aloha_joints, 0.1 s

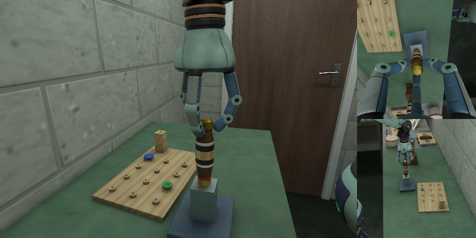R joints -48 13 105 -7 58 -108, 299 328 1071, 0 -1 -100, -94 35 0, 29, tips 0 -23 147, 20 11 147, -20 11 147. Torso joints 285. Base. Camera 133 633 1190, 56 -77 -30, -82 -58 -2
[-0.841, 0.226, 1.829, -0.115, 1.016, -1.881, 0.21, 0.000, -0.023, 0.147, 0.020, 0.011, 0.147, -0.020, 0.011, 0.147, 0.285, 0.000, 0.000, 0.000]

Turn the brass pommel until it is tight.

[-0.839, 0.224, 1.830, -0.111, 1.014, -2.364, 0.19, 0.000, -0.020, 0.147, 0.018, 0.010, 0.147, -0.018, 0.010, 0.146, 0.285, 0.000, 0.000, 0.000]
